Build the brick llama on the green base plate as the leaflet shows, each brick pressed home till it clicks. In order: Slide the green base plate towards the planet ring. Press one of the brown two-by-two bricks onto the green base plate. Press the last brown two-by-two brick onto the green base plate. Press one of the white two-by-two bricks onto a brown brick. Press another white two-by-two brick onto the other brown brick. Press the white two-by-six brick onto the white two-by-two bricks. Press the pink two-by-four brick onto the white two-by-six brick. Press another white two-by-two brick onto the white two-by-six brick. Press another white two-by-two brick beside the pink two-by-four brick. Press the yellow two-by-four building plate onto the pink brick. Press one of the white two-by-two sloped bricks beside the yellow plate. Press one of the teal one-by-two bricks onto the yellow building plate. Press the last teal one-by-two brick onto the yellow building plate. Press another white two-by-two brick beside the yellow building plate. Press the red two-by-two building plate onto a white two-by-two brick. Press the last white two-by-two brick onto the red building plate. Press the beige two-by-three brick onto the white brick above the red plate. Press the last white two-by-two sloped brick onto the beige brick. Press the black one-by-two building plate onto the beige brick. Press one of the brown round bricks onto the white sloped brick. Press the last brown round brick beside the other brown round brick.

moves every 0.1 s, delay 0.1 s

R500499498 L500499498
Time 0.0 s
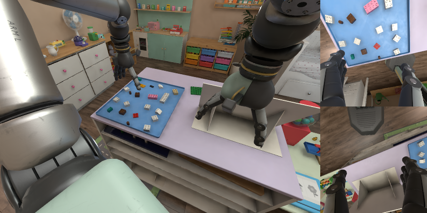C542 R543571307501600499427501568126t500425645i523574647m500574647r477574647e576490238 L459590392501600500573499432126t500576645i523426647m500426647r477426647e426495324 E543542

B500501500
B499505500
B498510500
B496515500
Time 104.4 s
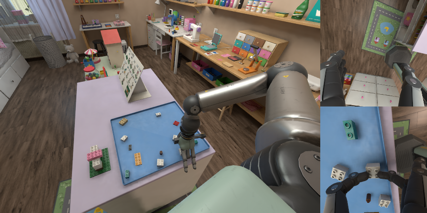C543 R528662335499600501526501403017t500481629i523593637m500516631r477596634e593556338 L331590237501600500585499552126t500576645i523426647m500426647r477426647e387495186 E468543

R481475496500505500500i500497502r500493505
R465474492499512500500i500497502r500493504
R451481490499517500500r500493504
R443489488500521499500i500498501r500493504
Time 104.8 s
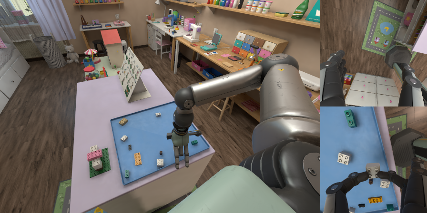C543 R513652332499600500510500401017t500481629i523590640m500515631r477588639e580552345 L331589237501600500585499552126t500576645i523426647m500426647r477426647e387495187 E468543

R440493487500524500500
R440493487499526501500i500498501r500494503
R442493487499527501500i500496502r500494503e432487506
R442492488500528500500e432483501
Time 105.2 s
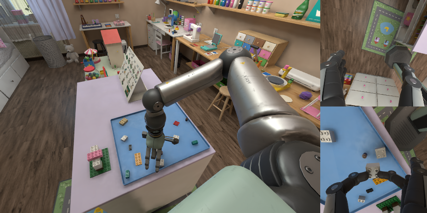C543 R490650327500600500477500403017t500481629i523587641m500515631r477583642e557551351 L331590237501600500585499552126t500576645i523426647m500426647r477426647e387495186 E468543

R442492488500528500500i500496502r500496502e437492496
R442493487499528501500i500496502e440492490
R442493488500528501500e444491487
R442492489500527501500i500496502e447497484
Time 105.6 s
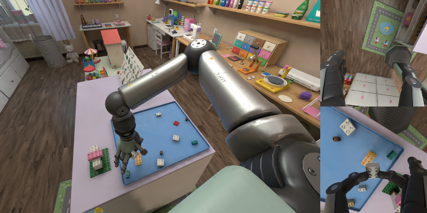C543 R464647323501600500439500421017t500481629i523583643m500515631r477578644e529545349 L331590237501600501585499552126t500576645i523426647m500426647r477426647e388495186 E468543

R442493488500525501500e448499480
R442493488500524501500e448495475
R446495489500521501500e452499473
R452498490500517501500e458506474
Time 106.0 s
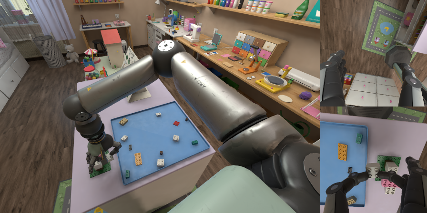C543 R435644317500600500412500453017t500481629i523580645m500515631r477578645e500543337 L331590237501600501585499552126t500576645i523426647m500426647r477426647e388494186 E468543

R468506493500510501500
R484511497
R495509499
hold
